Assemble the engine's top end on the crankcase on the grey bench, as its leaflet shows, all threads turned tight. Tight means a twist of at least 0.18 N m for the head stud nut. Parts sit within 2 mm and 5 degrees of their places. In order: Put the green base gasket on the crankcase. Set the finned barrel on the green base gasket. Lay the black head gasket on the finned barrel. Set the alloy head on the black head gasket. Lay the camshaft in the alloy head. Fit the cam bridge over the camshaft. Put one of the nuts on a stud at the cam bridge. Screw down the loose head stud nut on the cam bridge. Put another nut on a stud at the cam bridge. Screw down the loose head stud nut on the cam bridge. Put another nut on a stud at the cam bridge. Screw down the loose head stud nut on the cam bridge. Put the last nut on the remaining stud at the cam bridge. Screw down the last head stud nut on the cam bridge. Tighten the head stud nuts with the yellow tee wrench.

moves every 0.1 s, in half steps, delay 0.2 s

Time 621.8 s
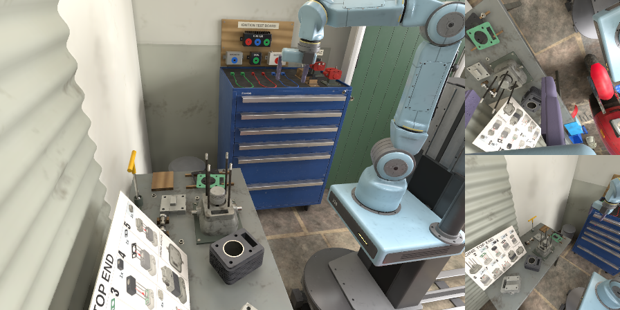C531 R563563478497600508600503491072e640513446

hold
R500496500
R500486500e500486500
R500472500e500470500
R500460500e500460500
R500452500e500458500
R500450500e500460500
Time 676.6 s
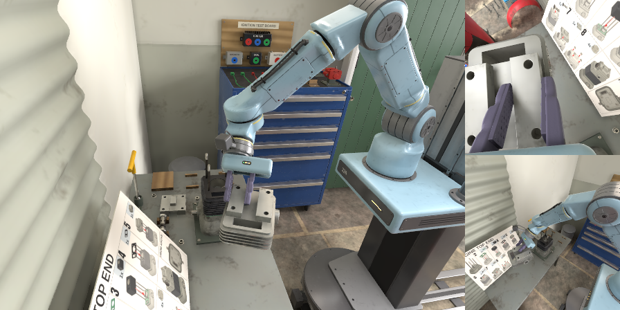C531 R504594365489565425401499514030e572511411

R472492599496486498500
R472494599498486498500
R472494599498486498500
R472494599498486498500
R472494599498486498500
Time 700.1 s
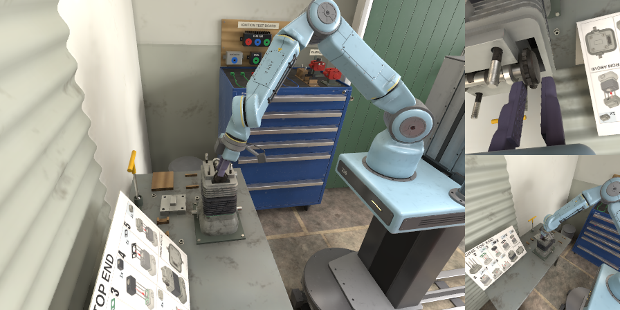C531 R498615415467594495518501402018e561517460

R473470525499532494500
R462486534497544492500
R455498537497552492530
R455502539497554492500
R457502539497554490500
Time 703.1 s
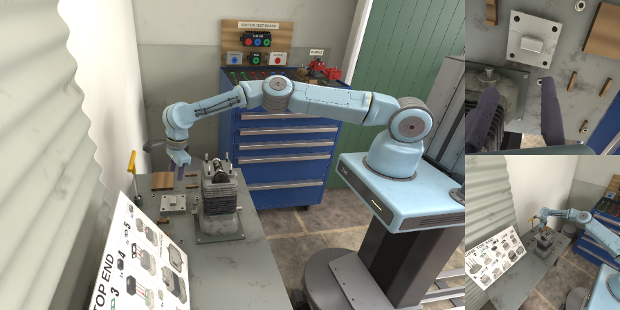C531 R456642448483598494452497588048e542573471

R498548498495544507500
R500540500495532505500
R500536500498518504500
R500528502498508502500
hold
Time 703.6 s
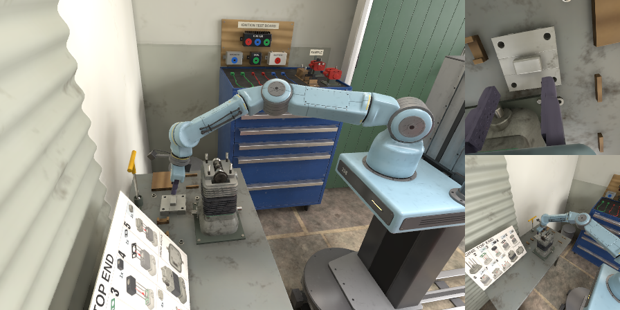C531 R456655448476597498485499599048e542577471

R500502502
hold
hold
R496516498
R492534497
R492540497
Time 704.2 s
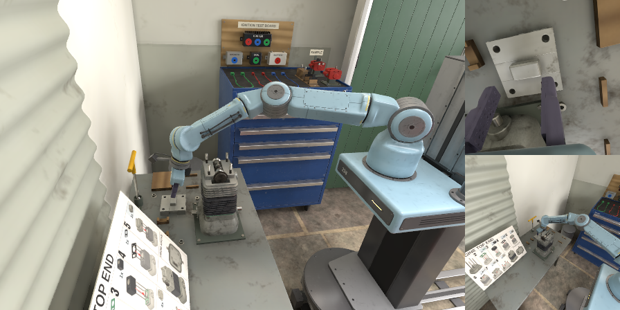C531 R456656449476597497486499599048e542578471

R496536498
R498532500
R500528500502500500460
R500516496502500500460
R501504494500500500460
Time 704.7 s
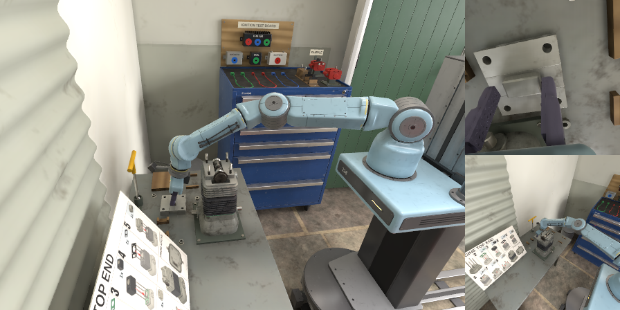C531 R454667448476597497486499599048e541588466

R500500496500500500460
hold
hold
hold
hold
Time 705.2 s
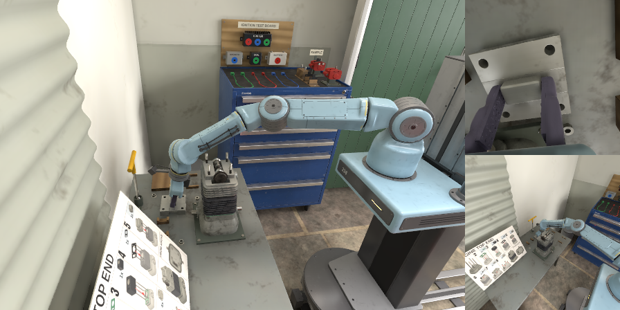C531 R455668447476597498486498599040e541588465

hold
R500476500
R500448500
R498418502
R500402500
R500390500500498500500
R500392500
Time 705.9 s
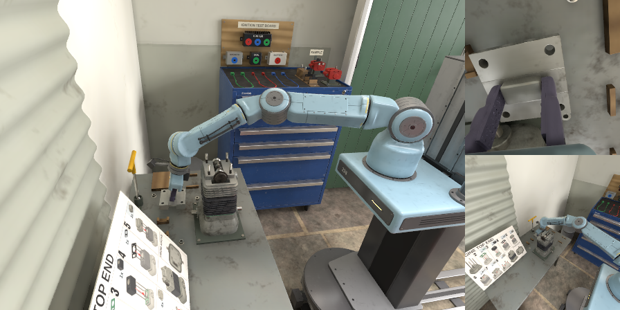C531 R454655447476597498485498599040e541576469

R500392500
R500392500498498500500
R502392500
R508394497
R525402491500498500500
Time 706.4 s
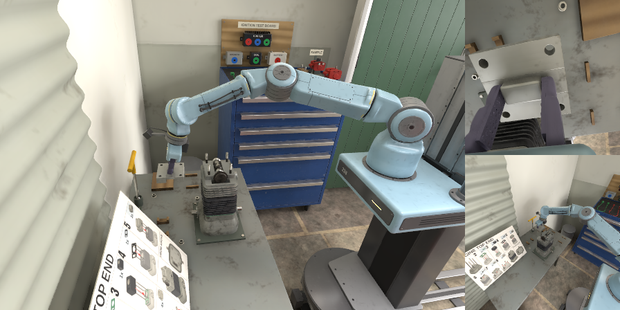C531 R455629447476597498484498599040e543561471

R544410485
R567432480500498500500e542420535
R586456474
R598476472
R603488468500498498500
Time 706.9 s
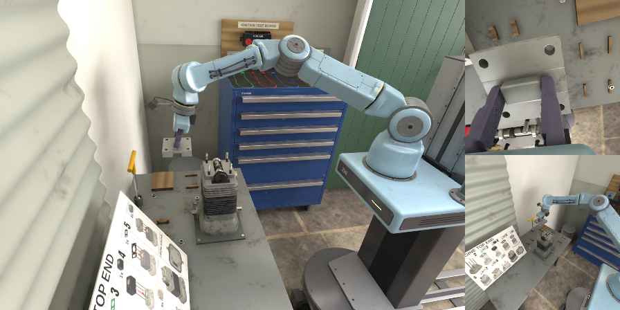C531 R464605444476597497482498598040e551541476

R598498470
R590502473
R563510481e525472509
R536518488
R513514496
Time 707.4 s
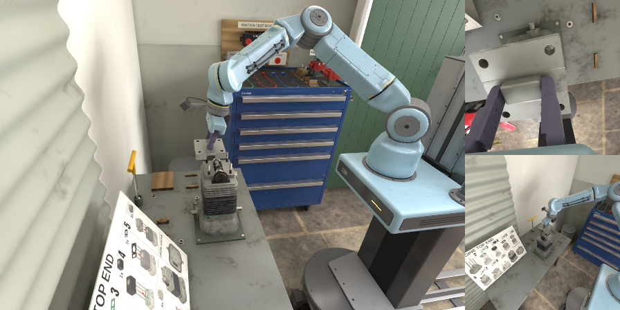C531 R490602437476597498481498598040e564521481

hold
hold
hold
R500504500
R502510500498498502500
R502512500
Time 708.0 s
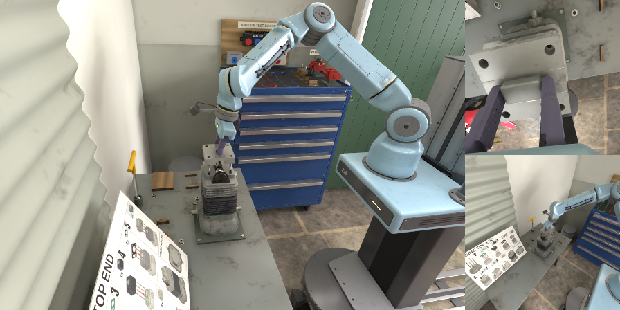C531 R495605435476597497481498598040e565521481

R500510500500500500500
hold
hold
hold
hold
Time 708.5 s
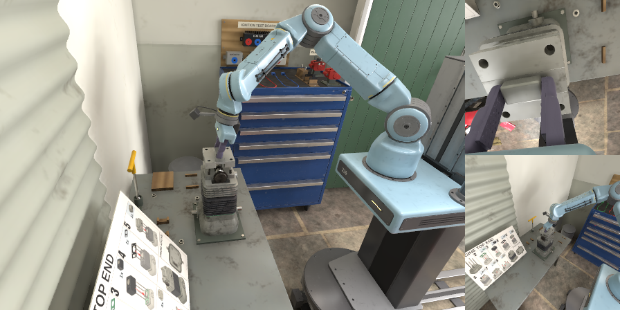C531 R495608435476597497481498598040e565522482

R500514500
R502528500
R500528500
R500520498
R500514498
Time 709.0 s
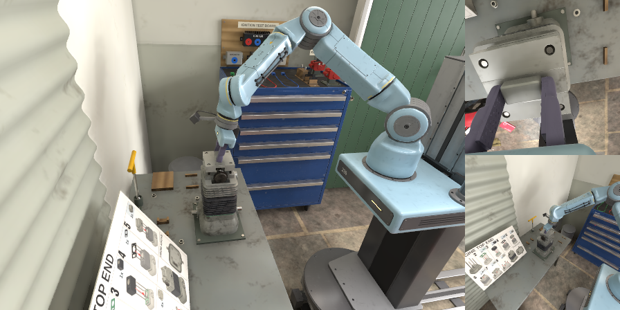C531 R495612435476597497481498598040e563524481

R500510500
R500504500
hold
hold
R500504500500500500510
R500504500500500500505
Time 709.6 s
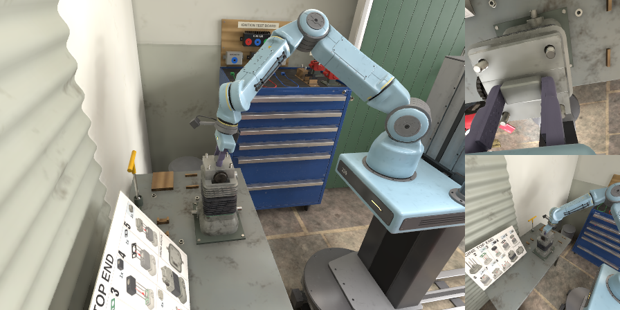C531 R495615435476597497481499598040e562525481

hold
hold
R500502502
R500500504
R500486504
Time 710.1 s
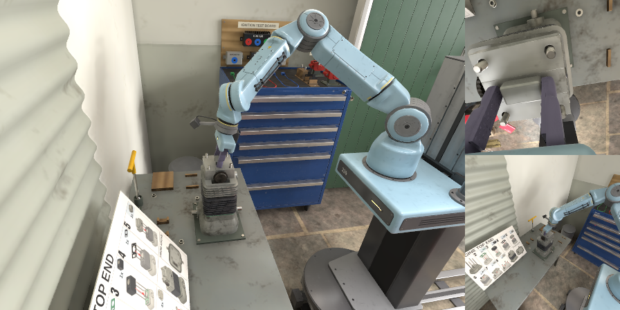C531 R495615435476597496481499598045e562525481

R500460502500502500500
R481454508501506504500
R445476521501514510500e494506497
R415502532500520514478e476532495
R401516538500522516500e465544490
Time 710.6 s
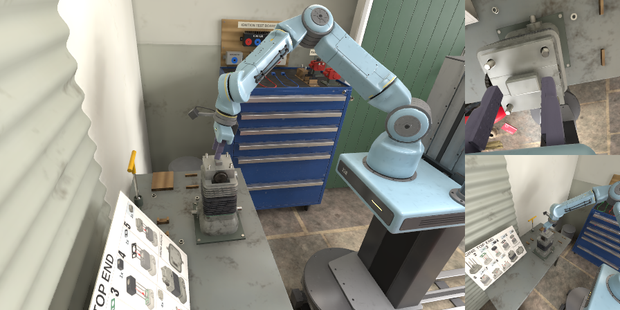C531 R492608437474596498484498599045e564522481

R396520540500522516500e460550483
R396520540500522516500e460556481
R394522539502522516500e459566477
R396522540502520516500
R401522538502520516500
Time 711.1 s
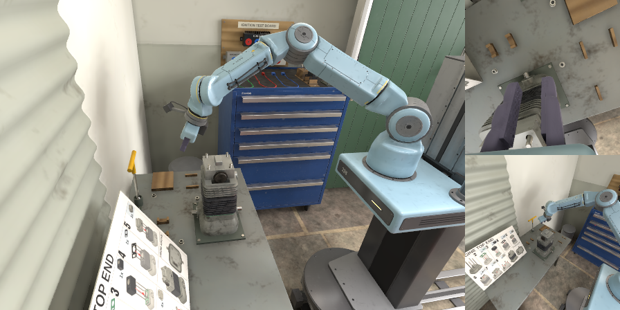C531 R462612448459591505507497600023e552538477

R405522539500520516500
R420530530500520516500
R443556525502520516500
R468572512504518515500
R485568506505512511500
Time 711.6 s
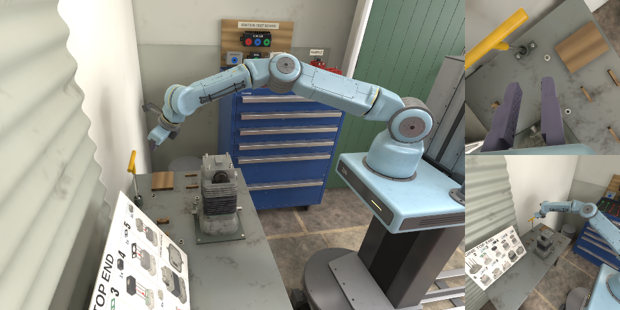C531 R439621457449585515526499597023e543559467

R494548499501506506500
R500526500
hold
hold
hold
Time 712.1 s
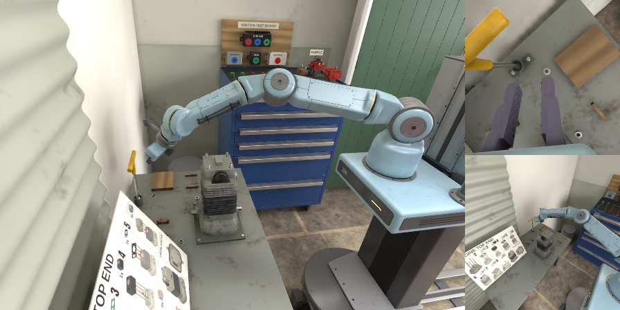C531 R437632458445582519532499595023e541565464

R500502500
R500510500e500510500
R500524500e500524500
R500538500e500538500
R500546500e500546500
R500554500e498552498
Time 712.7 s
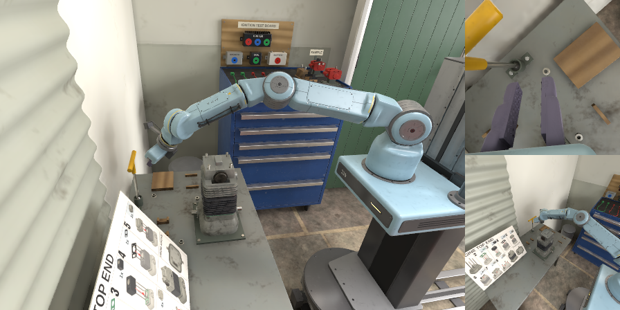C531 R437637458445582519532499595023e541570464

R500552500e498550498
R500546498e500546500
R500540500e500542500
R500544500e500544500
R500546500e500546500
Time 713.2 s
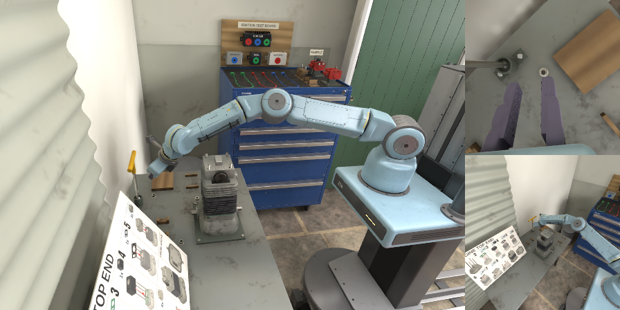C531 R437649458445582519532499595023e541581463

R500546500e500546500
R500542500e500544500
R500536500e500540500
R500530500e502534500
R500516500e498520500
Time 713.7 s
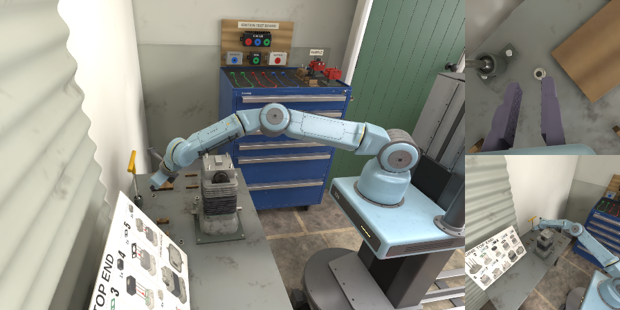C531 R437661458445582519532499595023e541593463

Re500504500
hold
hold
hold
R498504500
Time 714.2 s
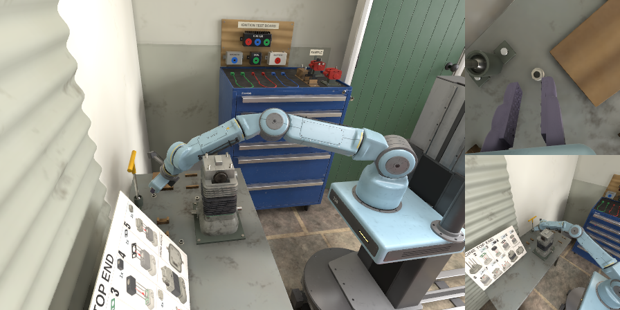C531 R437664458445582519532499595023e541598464

R489516505500502500500
R481532506500504500500
R485536504
R492530503500502500477
R496516498
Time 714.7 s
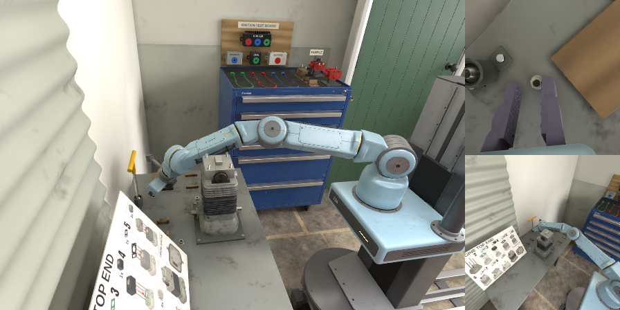C531 R434670458446582520534499594023e540606460

R497506494
hold
R500500498
hold
hold
